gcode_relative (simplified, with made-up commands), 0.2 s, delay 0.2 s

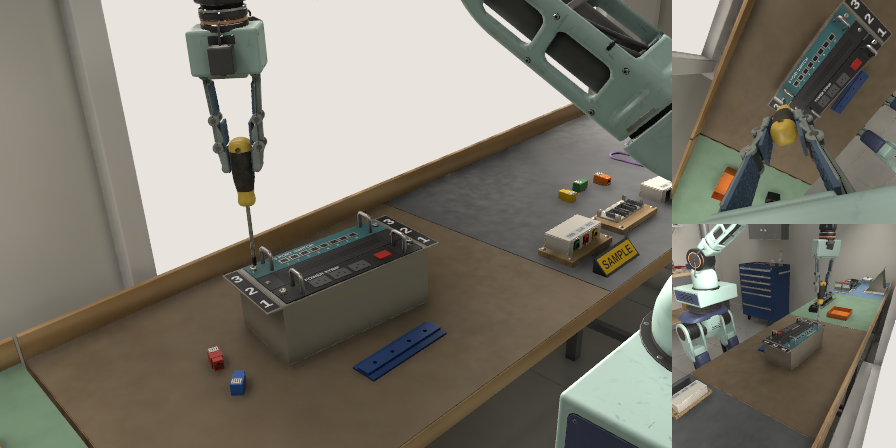R 664 104 295, 0 1 -100, -70 -72 0, 31. Base. Camera -154 602 639, 70 -57 -44, -65 -76 -6

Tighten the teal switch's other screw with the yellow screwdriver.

G91 G1 X-1.3 Y-0.4 Z-1.2 A-0.2 B0.3 C-22.2 S0.0
